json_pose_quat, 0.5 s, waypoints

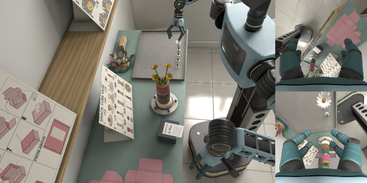R 218 -508 245, 24 30 -93, -83 55 -3, 49, tips 19 -33 131, 19 33 131, -19 33 131, -19 -33 131. L 368 428 544, 0 0 -100, 96 28 0, 112, tips 19 66 131, 19 -66 131, -19 -66 131, -19 66 131. Base. Camera 554 652 1362, 0 -58 -81, -97 20 -14
{"right": {"position": [0.218, -0.508, 0.245], "rotation": [0.178, -0.467, 0.863, 0.076], "gripper": 0.049, "thumb": [0.019, -0.033, 0.131], "index": [0.019, 0.033, 0.131], "middle": [-0.019, 0.033, 0.131], "ring": [-0.019, -0.033, 0.131]}, "left": {"position": [0.368, 0.428, 0.544], "rotation": [0.001, -0.602, -0.799, 0.000], "gripper": 0.112, "thumb": [0.019, 0.066, 0.131], "index": [0.019, -0.066, 0.131], "middle": [-0.019, -0.066, 0.131], "ring": [-0.019, 0.066, 0.131]}, "base": [0.000, 0.000, 0.000]}

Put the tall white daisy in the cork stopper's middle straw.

{"right": {"position": [0.190, -0.546, 0.193], "rotation": [0.196, -0.437, 0.873, 0.094], "index": [0.019, 0.032, 0.131], "middle": [-0.019, 0.032, 0.131], "ring": [-0.019, -0.033, 0.130]}}
